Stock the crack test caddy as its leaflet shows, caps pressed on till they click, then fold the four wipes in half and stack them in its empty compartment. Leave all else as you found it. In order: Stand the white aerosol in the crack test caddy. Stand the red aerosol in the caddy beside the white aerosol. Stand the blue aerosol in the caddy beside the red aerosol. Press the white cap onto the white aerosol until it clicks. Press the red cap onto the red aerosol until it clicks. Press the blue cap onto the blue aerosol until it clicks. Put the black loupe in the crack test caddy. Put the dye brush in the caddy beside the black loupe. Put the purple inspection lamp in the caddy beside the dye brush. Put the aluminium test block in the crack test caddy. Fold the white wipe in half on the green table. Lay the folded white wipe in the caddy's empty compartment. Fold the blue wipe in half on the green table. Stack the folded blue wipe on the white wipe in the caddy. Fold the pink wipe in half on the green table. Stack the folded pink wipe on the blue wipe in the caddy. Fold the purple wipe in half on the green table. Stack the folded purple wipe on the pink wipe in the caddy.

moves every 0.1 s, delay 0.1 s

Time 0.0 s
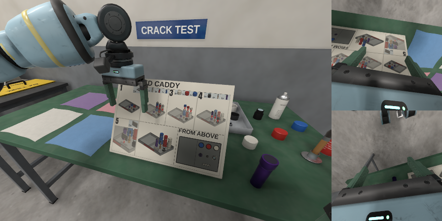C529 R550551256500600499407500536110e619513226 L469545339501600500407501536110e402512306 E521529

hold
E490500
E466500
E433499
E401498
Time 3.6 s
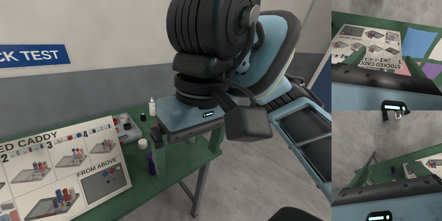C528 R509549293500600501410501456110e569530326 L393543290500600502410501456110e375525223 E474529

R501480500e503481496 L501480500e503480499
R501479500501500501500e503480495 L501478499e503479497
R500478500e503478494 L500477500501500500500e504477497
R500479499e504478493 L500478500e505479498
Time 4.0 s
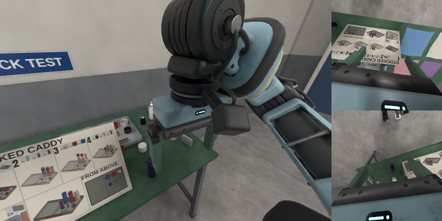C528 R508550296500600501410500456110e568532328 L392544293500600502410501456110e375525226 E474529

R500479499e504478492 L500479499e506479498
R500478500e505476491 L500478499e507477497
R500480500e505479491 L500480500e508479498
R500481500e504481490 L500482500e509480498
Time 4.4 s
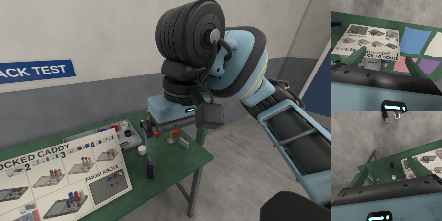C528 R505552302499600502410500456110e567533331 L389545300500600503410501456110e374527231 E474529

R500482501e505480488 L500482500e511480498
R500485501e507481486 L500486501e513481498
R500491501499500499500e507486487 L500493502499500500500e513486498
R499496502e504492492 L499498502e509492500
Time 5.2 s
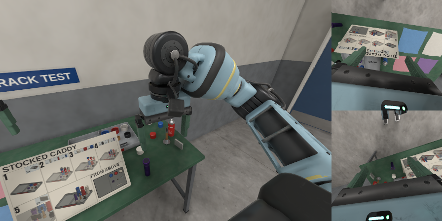C528 R498558316501600499410501456110e563537336 L382553313500600500410500456110e375531244 E474529

hold
E503501
L500499500 E519507
E548516
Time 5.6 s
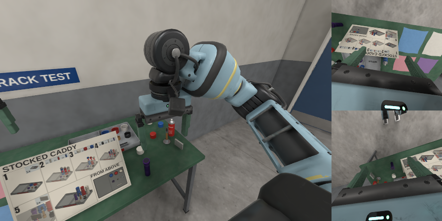C528 R498557316501600500410501456110e564537336 L382552314501600500410501457110e375530244 E474529

E576525
E590530
E582527
E554518
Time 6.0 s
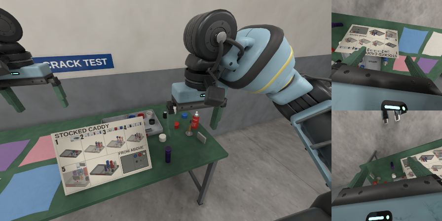C533 R521556314501600499402501480110e589535316 L408550341501600500402501481110e383529276 E489534

hold
hold
hold
hold
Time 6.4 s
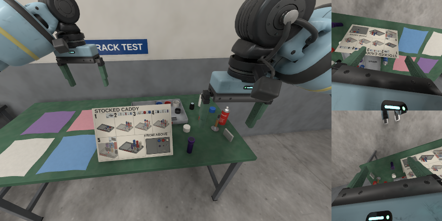C537 R536554309501600499400501499110e604534299 L430549357501600500400501500110e394527297 E500537

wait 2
E500502
E500519
E500548
E500580
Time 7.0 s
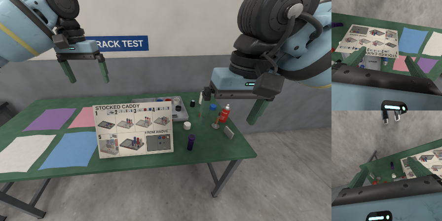C539 R536553309501600499400501499110e604533299 L430548357501600500400501500110e394527297 E500539

E500599
E500600
E500579
hold
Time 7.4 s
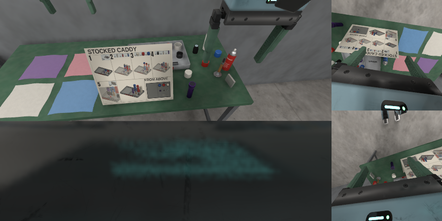C562 R536547315501600499400501499110e604526305 L430541363501600500400501500110e394520303 E500562

hold
hold
hold
hold
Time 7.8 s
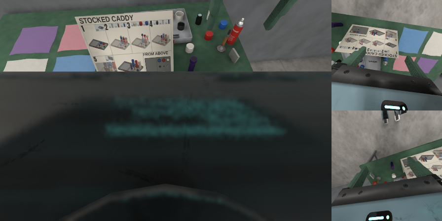C568 R536545317501600499400501499110e604525307 L430540365501600500400501500110e394518305 E500569

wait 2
B501500501
B503498507
B506496517
B510494527
B514492536
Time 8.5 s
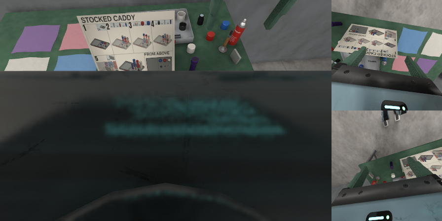C568 R536545317501600500400501499110e604525307 L430539365501600500400501500110e394518306 E500569

B518490545
B521489553
B524487560
B526486566
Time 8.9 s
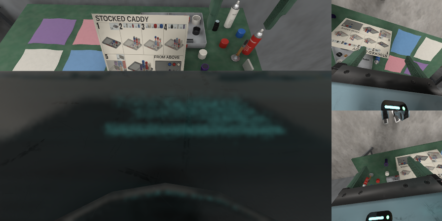C568 R536545317501600499400501499110e604525307 L430539365501600500400501500110e394518305 E500569

B528485572
B530485576
B531484579
B532484580
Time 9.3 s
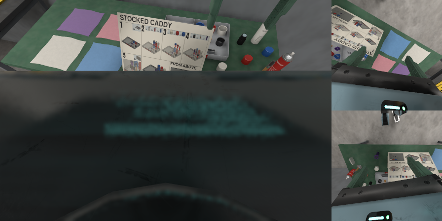C568 R536545317501600499400501499110e604525307 L430539365501600500400501500110e394518305 E500569

B532484580
B532484580
B531484578
B529484574
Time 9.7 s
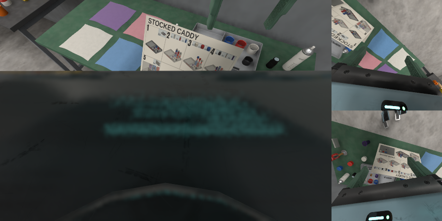C568 R536545317501600499400501499110e604525307 L430539365501600500400501500110e394518305 E500569

B527485570
B525487565
B523488558
B520489550
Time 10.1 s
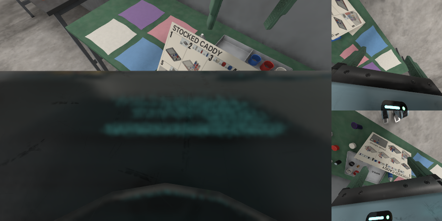C568 R536545317501600499400501499110e603525307 L430539365501600500400501500110e393518305 E500569

B516491542
B513493533
B509495524
B505497514
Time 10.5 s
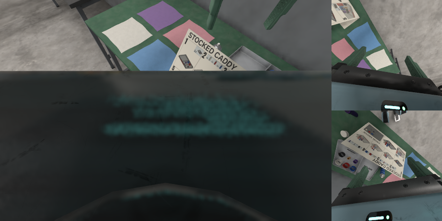C568 R536545317501600499400501499110e604525306 L430540365501600500400501500110e394518305 E500569

hold
hold
B500500500
E490496
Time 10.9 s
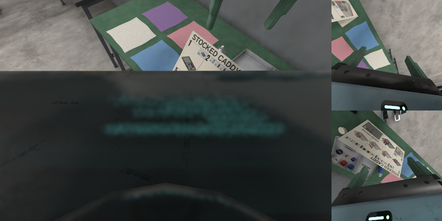C568 R536545317501600499400501499110e604525307 L430540365501600500400501500110e394518305 E500569

E466485
E433471
E400456
E374445
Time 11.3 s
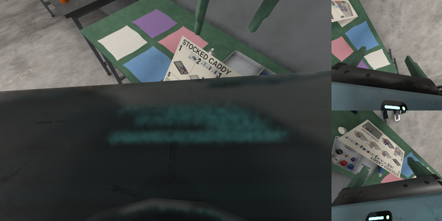C565 R527546320501600499401501488110e595525317 L416540355501600500401501488110e387519292 E493566

E359439
E357438
E367442
E390452
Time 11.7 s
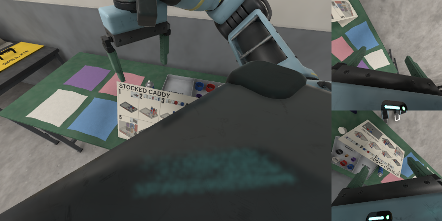C553 R485549320501600500418501442110e546529350 L370543299500600501418501443110e374522229 E465554

E424467
hold
hold
hold
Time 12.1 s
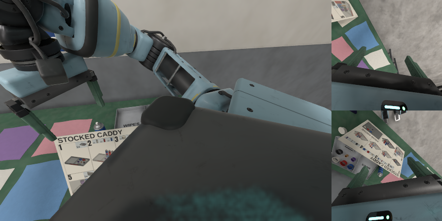C542 R448552302501600500452501412110e490532357 L355547233500600501451501413110e389526172 E439542

hold
hold
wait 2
R501501505500503500500
R503503511500506500500e513496507
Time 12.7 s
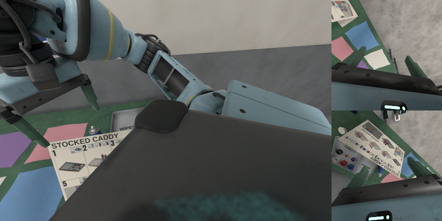C541 R446553300501600500455501411110e486532356 L355547228500600501454501411110e391526168 E437541

R505505519500510500500e525490511
R507505525500514500500e533487513
R509506530500516500500e538487514
R510508533500518500500e539490513
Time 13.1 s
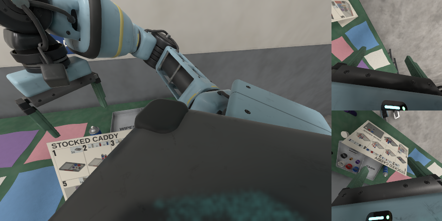C541 R447554308501600500443501418110e495529360 L354547228500600501454501411110e391526169 E437541

R509508534500519500500e537494511
R509506534500519501500e533501509
R510508534500519501500e529508508
R510508534500518500500e527510507
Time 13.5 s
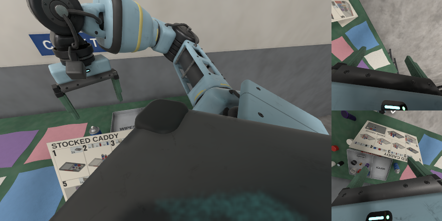C541 R452558322500600500422500437110e511527365 L355547228500600501454501411110e391526168 E437541

R510509534500518500500e525509505
R510510534500519500500
R511511533500519500500
R511511534501519500500
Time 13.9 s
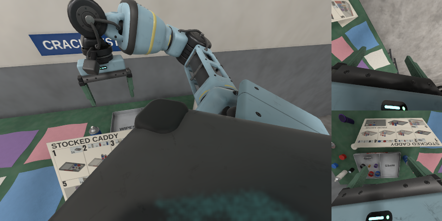C541 R456562337500600499408500461110e522531368 L355547228500600501454501411110e391526168 E437541

R513514537501518500500
R514516539500518500500
R515518539500519500500
R515519539500519500500
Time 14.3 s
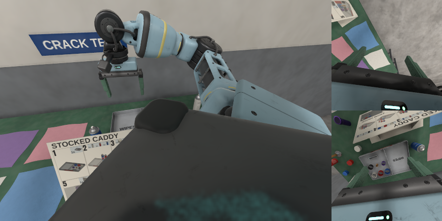C541 R461568353500600500401500488110e533536369 L355547228500600501454501411110e391526168 E437541

R516519539500518500500
R516519538501518500500
R516520538501519500500
R516520538500519500500
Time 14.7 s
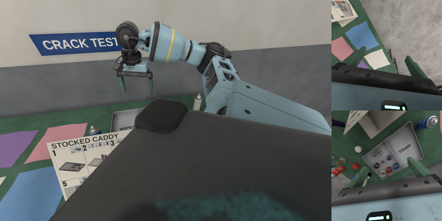C541 R467575368500600499401500513110e543541368 L355547228500600501454501411110e391526168 E437541

R515520538500519500500
R515519538500518500500
R514518535501517500500
R513516531501515500500
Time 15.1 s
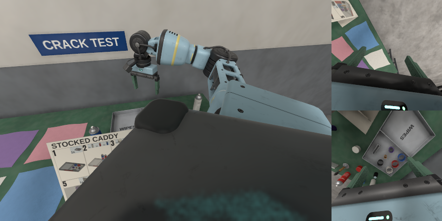C541 R475585386500600499410500543110e548544367 L355547228500600501454501411110e391526168 E437541

R510512522500511500500
R506507514500507500500
R503503507
R501501502
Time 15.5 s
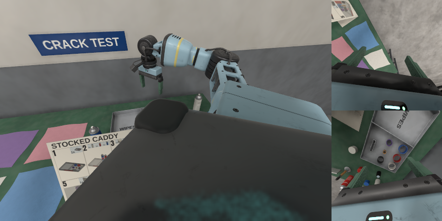C541 R479590396500600499418500558110e549545367 L355547228500600501454501411110e391526168 E437541

hold
hold
R506502503
R514504507500500500496
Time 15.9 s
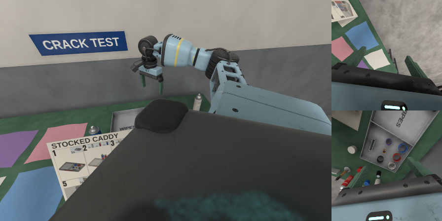C541 R479590397500600500419500559110e550545367 L355547228500600501454501411110e391526168 E437541

R526506513
R536508518500500500496
R543510521
R546512523500500500496
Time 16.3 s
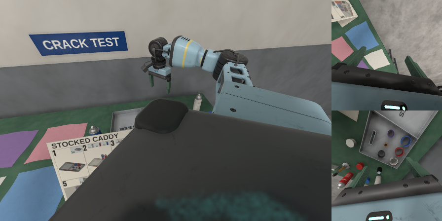C541 R492593403500600500419500559103e556545365 L355547228500600501454501411110e391526168 E437541

R547512524
R548512524500500500497e521504491
R548512523e519505491
R547512523501500500496e516505492
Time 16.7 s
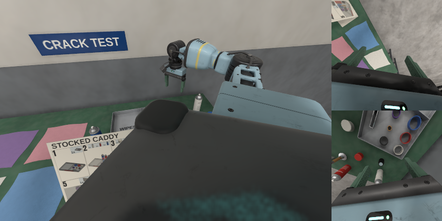C541 R510598412500600499419500559096e567546360 L355547228500600501454501411110e391526168 E437541

R547510524501501500500
R549513523500501499497
R548513524500500499500
R546511524500500500497
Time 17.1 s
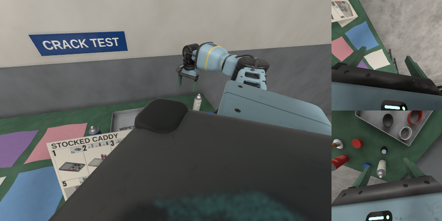C541 R530603423500600500420500559089e571548358 L354547228500600501455501411110e391526169 E437541

R543510521
R538510518501500499500
R527507514
R518504509
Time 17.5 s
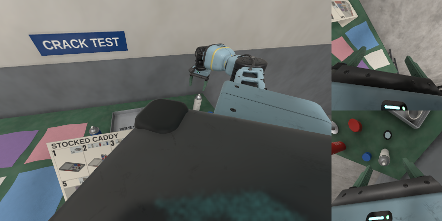C541 R551608433500600500420500559086e571548358 L355547228500600501454501411110e391526168 E437541

R509502505
hold
hold
hold
R501507500500500500497
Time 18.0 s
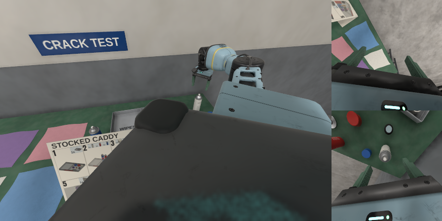C541 R554609435500600500419500559086e569548359 L355547228500600501454501411110e391526168 E437541

R503515500500500500494
R505524500
R506531500500500500492
R505534501
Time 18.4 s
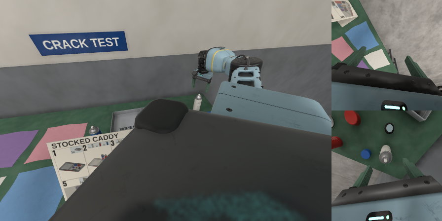C541 R555615435500600500420500559086e568548360 L355547228500600501454501411110e391526168 E437541

R502533501500500500497
R500532500
R500530500
R500524500
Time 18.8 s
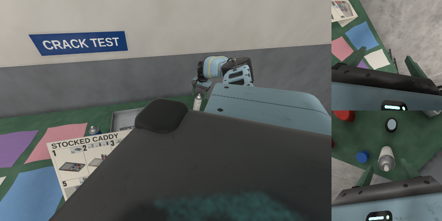C541 R557630435500600500420500559076e563550362 L355547228500600501454501411110e391526168 E437541

R500517500
R500509500
hold
hold
